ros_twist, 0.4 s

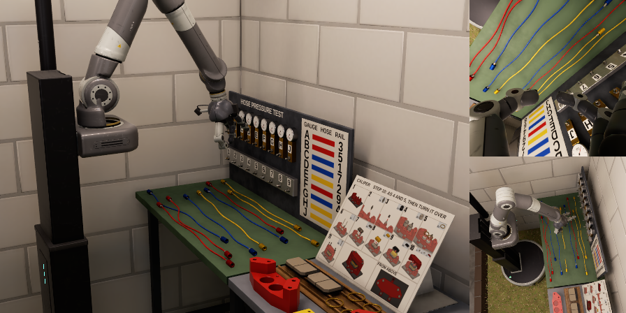R 529 -11 296, 22 0 -98, 75 64 17, 28, tips 0 -27 158, 30 125 157, 0 25 160, -30 125 157. Base. Camera -509 -1946 830, 47 85 -26, 88 -48 -1

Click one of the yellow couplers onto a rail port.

twist: {linear: {x: 0.036, y: 0.050, z: -0.046}, angular: {x: 0.19, y: -0.13, z: -0.45}}
gripper: {position: 0.028}
thumb: {thumb_x: 0.000, thumb_y: 0.000, thumb_z: 0.000}
index: {index_x: 0.000, index_y: 0.000, index_z: 0.000}
middle: {middle_x: 0.000, middle_y: 0.000, middle_z: 0.000}
ring: {ring_x: 0.000, ring_y: 0.000, ring_z: 0.000}
cmd_vel: {linear: {x: 0.000, y: 0.000}, angular: {z: 0.000}}
